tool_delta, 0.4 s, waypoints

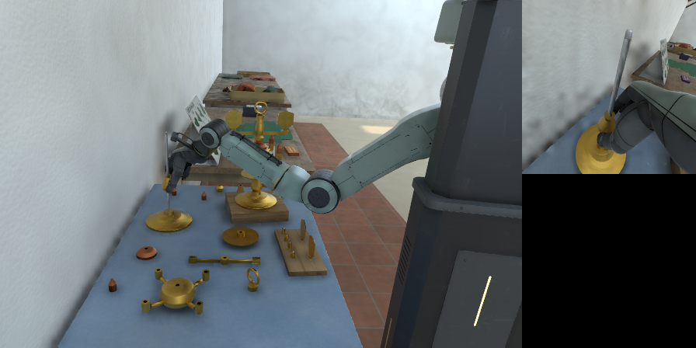R -271 467 1117, -42 90 -13, -34 -2 94, 21, tips 20 28 149, 20 82 150, 8 54 76, -14 51 68. Base. Camera 602, 2 35 94, 100 -5 0

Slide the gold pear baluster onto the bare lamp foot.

R470498560500500500485t502520495i503481495m500500500r500500500 B500500500
